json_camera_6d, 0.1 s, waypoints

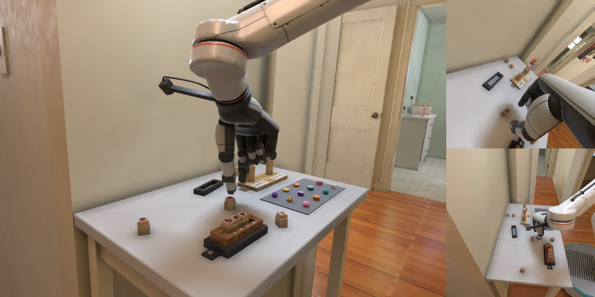R 31 69 638, -1 97 25, 43 -23 87, 23, tips 22 36 176, 22 98 178, 9 62 105, -14 57 93, -30 55 84. Camera 277, 3 -98 -21
{"arm": {"position": [0.031, 0.069, 0.638], "rotation": [-0.903, -0.115, 0.414, 0.429, -0.227, 0.874], "gripper": 0.023, "thumb": [0.022, 0.036, 0.176], "index": [0.022, 0.098, 0.178], "middle": [0.009, 0.062, 0.105], "ring": [-0.014, 0.057, 0.093], "little": [-0.030, 0.055, 0.084]}}

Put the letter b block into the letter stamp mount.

{"arm": {"position": [0.022, 0.077, 0.656], "rotation": [-0.810, -0.139, 0.570, 0.586, -0.210, 0.782], "gripper": 0.024, "thumb": [0.022, 0.035, 0.177], "index": [0.021, 0.098, 0.178], "middle": [0.009, 0.062, 0.105], "ring": [-0.014, 0.058, 0.094], "little": [-0.030, 0.055, 0.084]}}
